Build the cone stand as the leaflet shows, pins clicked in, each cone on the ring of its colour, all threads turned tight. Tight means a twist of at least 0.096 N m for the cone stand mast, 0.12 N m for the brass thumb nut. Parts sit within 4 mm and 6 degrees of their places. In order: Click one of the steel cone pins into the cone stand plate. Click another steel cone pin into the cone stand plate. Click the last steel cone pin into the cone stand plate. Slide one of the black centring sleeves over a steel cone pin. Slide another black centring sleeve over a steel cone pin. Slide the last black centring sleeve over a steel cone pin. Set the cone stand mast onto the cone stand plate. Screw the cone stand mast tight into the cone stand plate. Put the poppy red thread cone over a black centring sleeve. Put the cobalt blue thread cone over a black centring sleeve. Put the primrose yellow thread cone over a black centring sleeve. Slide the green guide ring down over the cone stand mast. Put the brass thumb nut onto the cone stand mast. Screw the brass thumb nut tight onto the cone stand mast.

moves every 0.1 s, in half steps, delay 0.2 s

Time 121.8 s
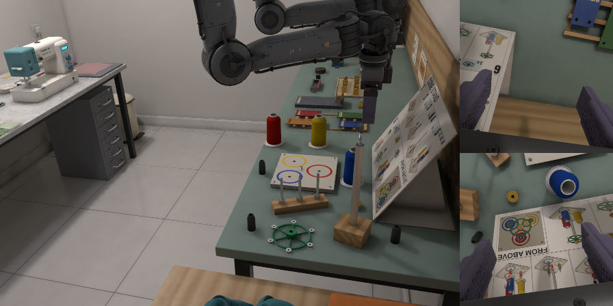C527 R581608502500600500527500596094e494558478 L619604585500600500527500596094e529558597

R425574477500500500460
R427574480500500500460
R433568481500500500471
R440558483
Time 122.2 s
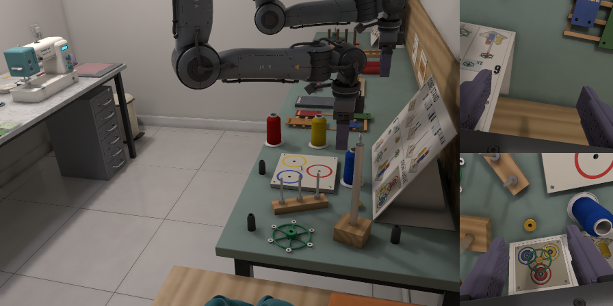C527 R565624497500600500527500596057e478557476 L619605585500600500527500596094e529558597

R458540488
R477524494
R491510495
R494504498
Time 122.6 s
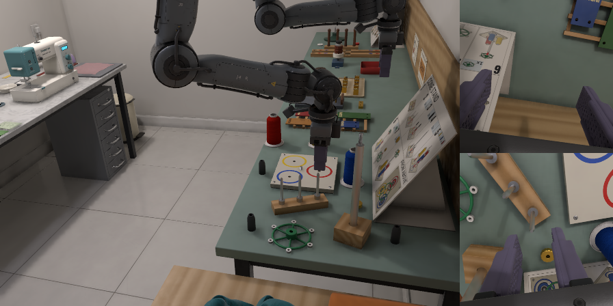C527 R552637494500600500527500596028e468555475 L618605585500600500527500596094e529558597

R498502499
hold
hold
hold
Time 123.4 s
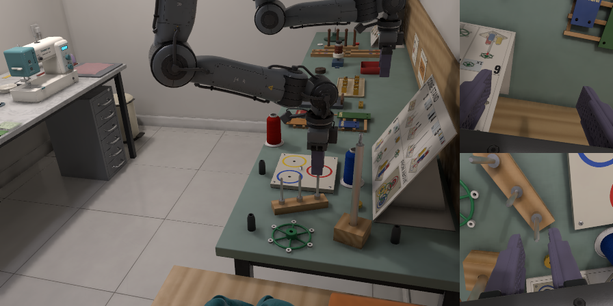C527 R551641494500600500527500596028e467555475 L619605585500600500527500596094e529558597

R500566500
R499556502
R500538500
R500520500
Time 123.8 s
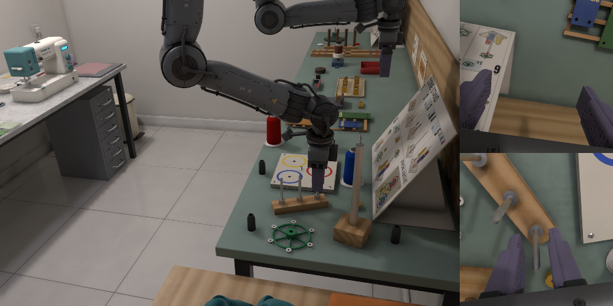C527 R551654494500600500527500596028e472556477 L619604585500600500527500596094e529558597

R500510500
R500506500
hold
hold
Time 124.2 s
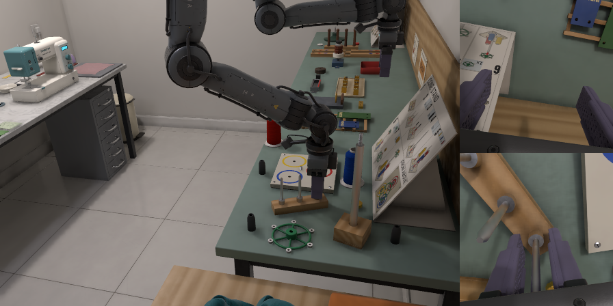C527 R551659494500600500527500596028e475557478 L619605585500600500527500596094e529558597

R501498498500500500472
hold
R500500500
hold
hold
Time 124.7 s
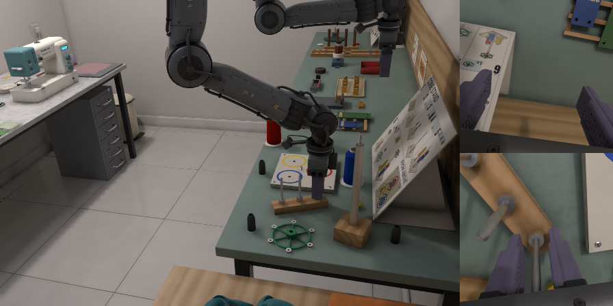C527 R551659493500600500527500596028e475557478 L619605585500600500527500596094e529558597

hold
hold
hold
R500498500
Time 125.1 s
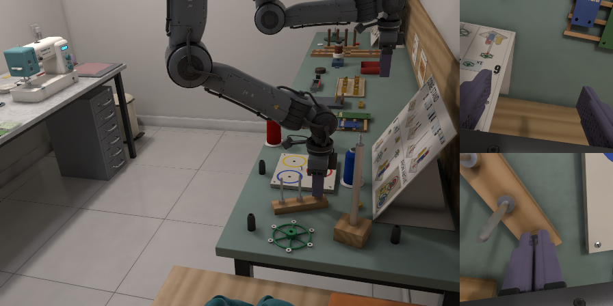C527 R551659494500600500527500596007e475557478 L619604585500600500527500596094e529558597

R500486500
R499470502
R501450511
R505438528
R511458557
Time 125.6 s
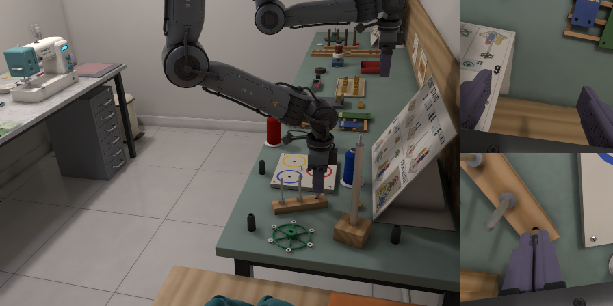C527 R551654494500600500527500596007e474557477 L619605585500600500527500596094e529558597

R519490582
R521512595
R521520597
R518522592
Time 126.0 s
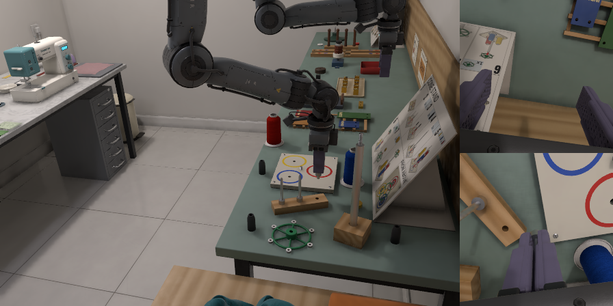C527 R554647508500600500527500596007e475557478 L619605585500600500527500596094e529558597

R517522586
R515516566
R508510544
R504506524
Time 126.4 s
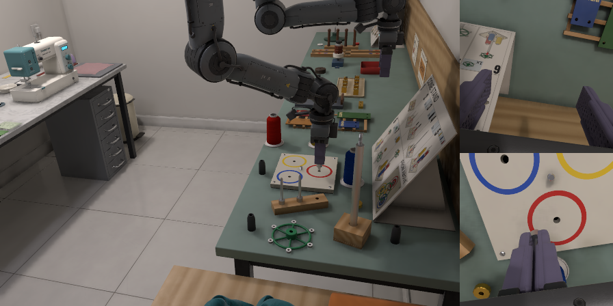C527 R558652527500600500527500596007e487557487 L619604585500600500527500596094e529558597

R502502515
hold
hold
R500500500
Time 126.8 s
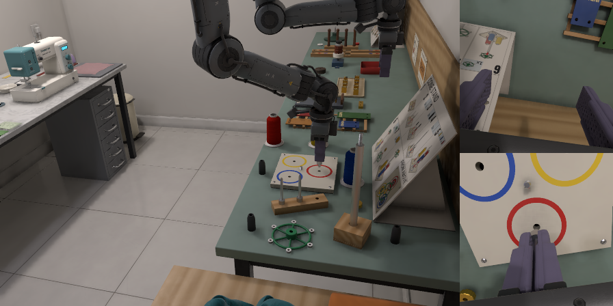C527 R559653533500600500527500596007e491557491 L619605585500600500527500596094e529558597

hold
R500502500
R500510500
R500518500
R500524500
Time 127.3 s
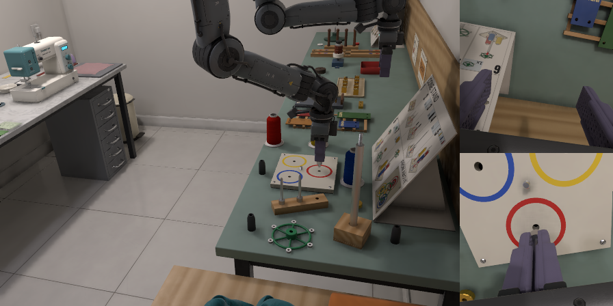C527 R559654533500600500527500596007e491557491 L619605585500600500527500596094e529558597

R501526498
R499528498
R500530500
R500530500
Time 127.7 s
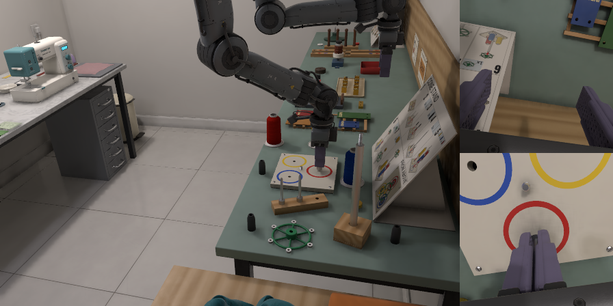C527 R560659532500600500527500596007e494556493 L619604585500600500527500596094e529558597

R498528501
R498514501
R498500501
R498496501
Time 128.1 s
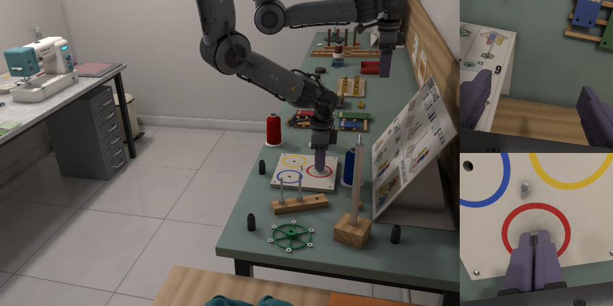C527 R560660532500600500527500596007e495556494 L618605585500600500527500596094e529557597

hold
hold
hold
R499496502500500500522
hold
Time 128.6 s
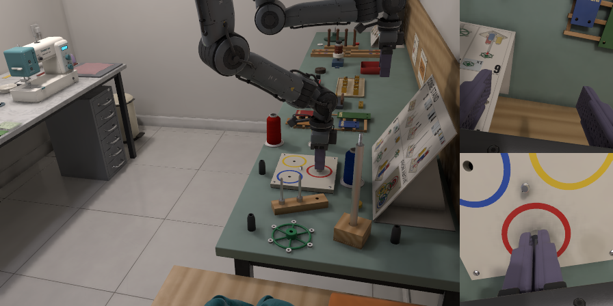C527 R560660532500600500527500596007e494556494 L619604585500600500527500596094e529558597

hold
hold
hold
hold
R499498498
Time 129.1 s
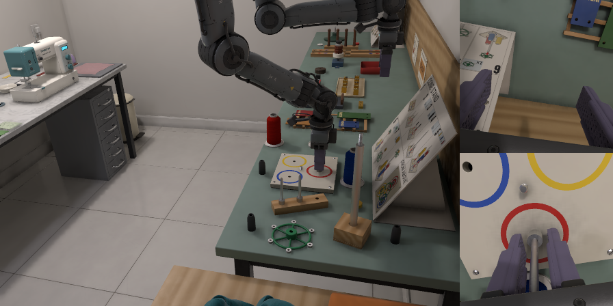C527 R560660533500600500527500596029e494556494 L619604585500600500527500596094e529558597

R500486500
R500468500
R500440500
R497418495
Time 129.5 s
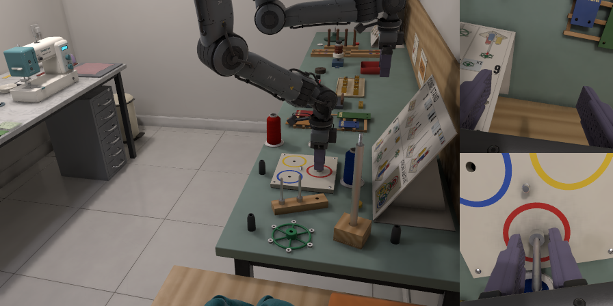C527 R559659532500600500527500596029e493556493 L619605585500600500527500596094e529558597

R494406486
R486406475
R477418456
R470434438
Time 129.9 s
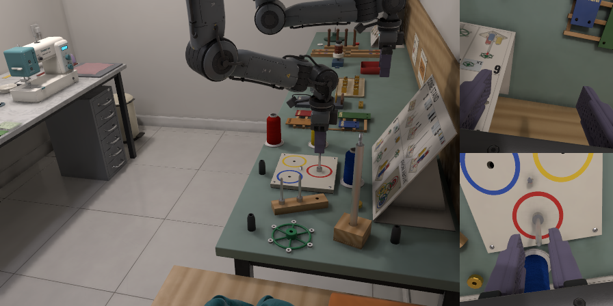C527 R559642531501600500527500596029e487558486 L619604585500600500527500596094e529558597

R462458421
R458480411
R455502408
R456520413
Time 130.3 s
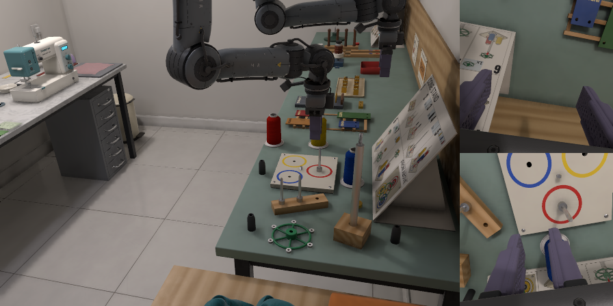C527 R553627519501600500527500596029e477557473 L619604585500600500527500596094e529558597

R460538420
R467548431
R476544452
R485532471e488496507
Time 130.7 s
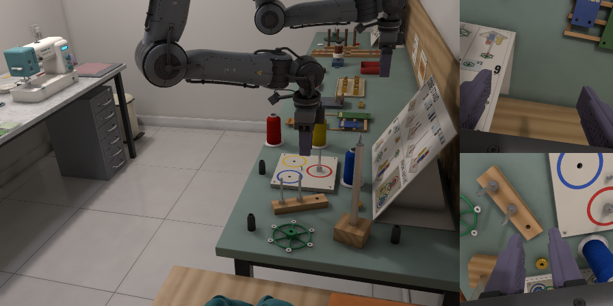C527 R543631500500600500527500596029e460553472 L618605585500600500527500596094e529558597

R492520483e496498501
R497512489e498500499
R499506498
hold
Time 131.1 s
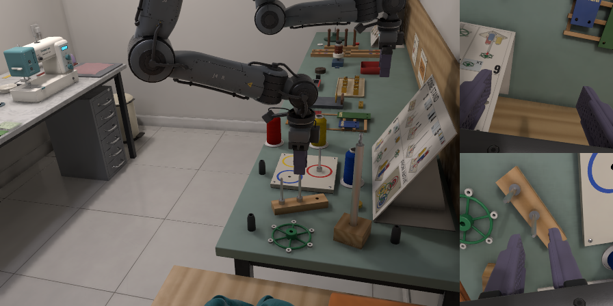C527 R539638492500600500527500596029e456552475 L619604585500600500527500596094e529558597

hold
R500512500
R500526500
R502548501
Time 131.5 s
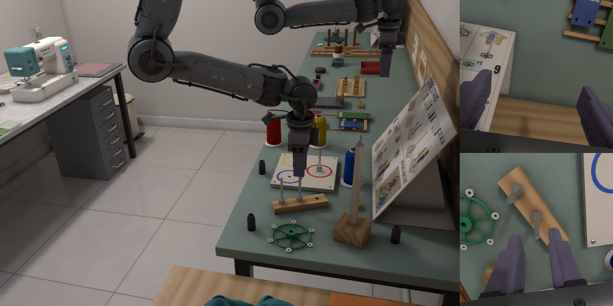C527 R539639491500600500527500596029e456552475 L619604585500600500527500596094e529558597

R502566501
R499564502
R500552500
R500536500
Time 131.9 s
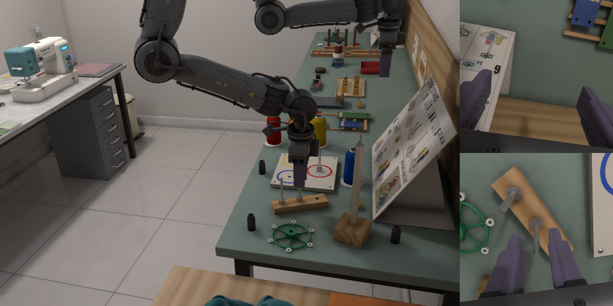C527 R539649491500600500527500596029e460553478 L619604585500600500527500596094e529558597

R500520500
R500510500
R500504500
R500502500
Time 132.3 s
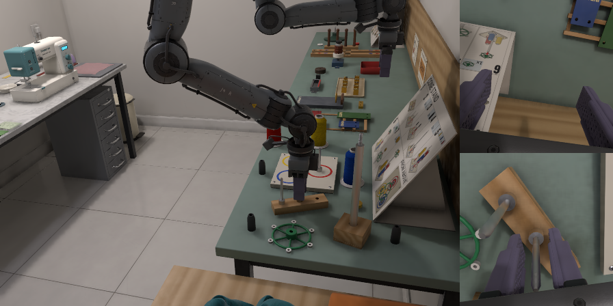C527 R539658491500600500527500596029e463554480 L619604585500600500527500596094e529558597

R498500499500500500472
R500500500
hold
hold
hold
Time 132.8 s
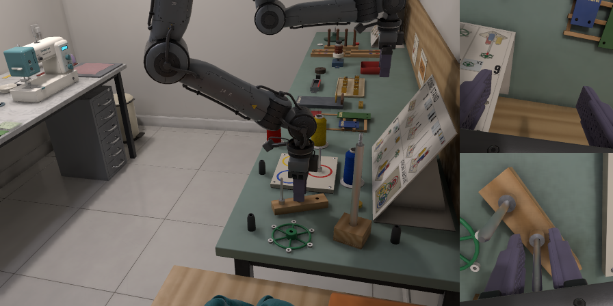C527 R539658491500600500527500596029e464554480 L619605585500600500527500596094e529558597

hold
hold
hold
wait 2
R500498500
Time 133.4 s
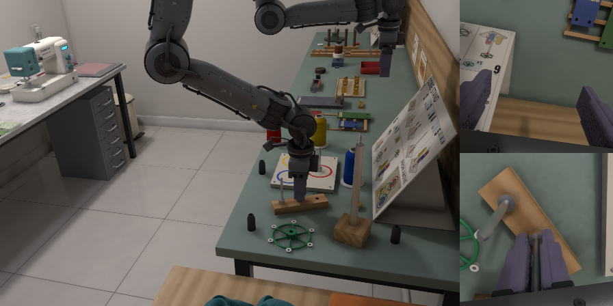C527 R539658491500600500527500596008e464554480 L619604585500600500527500596094e529558597

R500486500
R499472502
R498452508
R498440520
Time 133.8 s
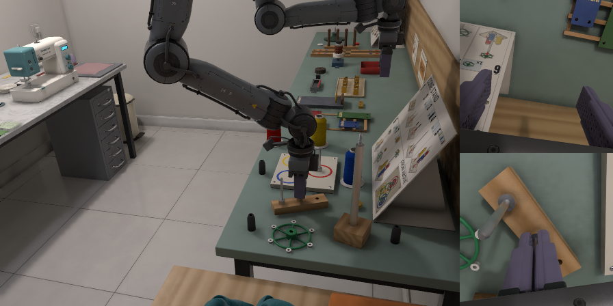C527 R539657491500600500527500596007e463554479 L619604585500600500527500596094e529558597

R495458546
R494488573
R494510588
R493522592
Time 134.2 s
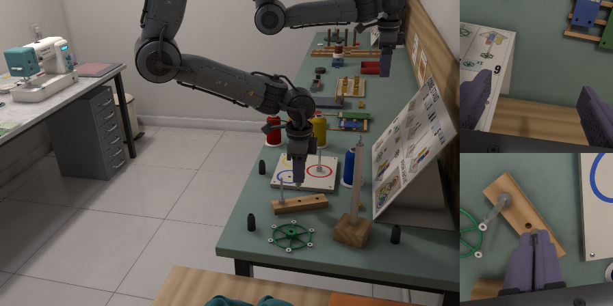C527 R538647497500600500527500596007e459553477 L619605585500600500527500596094e529558597

R492524587
R492522579
R494516559
R498510537
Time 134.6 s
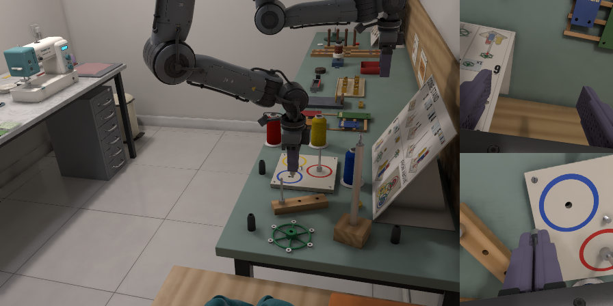C527 R537651516500600500527500596007e466555481 L619604585500600500527500596094e529558597

R498506520
R499504512
hold
hold
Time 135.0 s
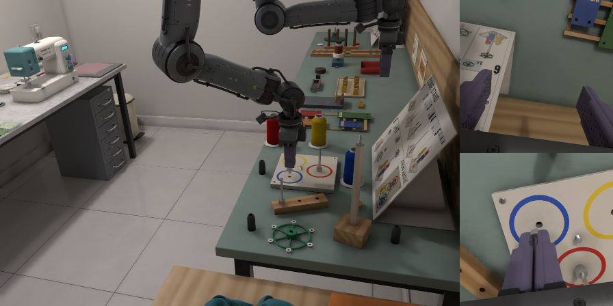C527 R536653526500600500527500596007e469556485 L619604585500600500527500596094e529558597

hold
R500508500
R500518500
R502524501
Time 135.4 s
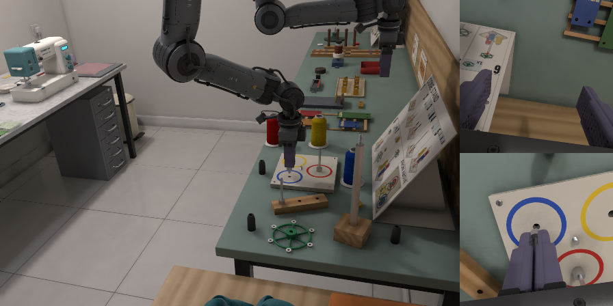C527 R536654526500600500527500596007e470556486 L619605585500600500527500596094e529558597

R502526501
R500526500
R500528500
R500532500
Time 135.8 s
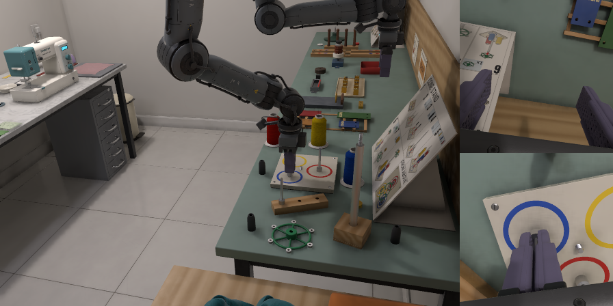C527 R536659526500600500527500596007e471556488 L619604585500600500527500596094e529558597

R498528499
R498512499
R498498499
R498494499
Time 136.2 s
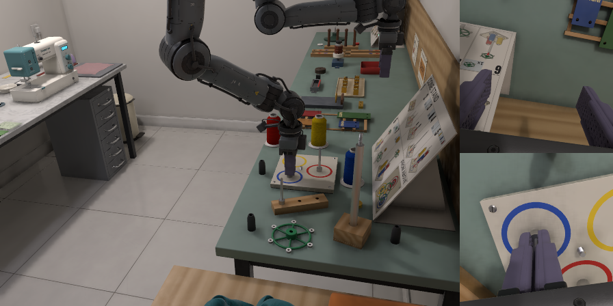C527 R536660526500600500527500596007e473556489 L618605585500600500527500596094e529558597

hold
hold
hold
R500494500499500502522
hold
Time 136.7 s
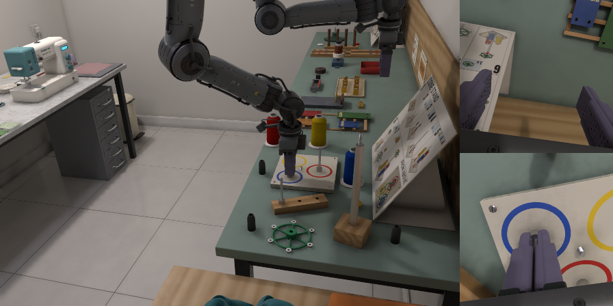C527 R536660526501600500527500596007e472556488 L619604585500600500527500596094e529558597

hold
hold
hold
R498500499
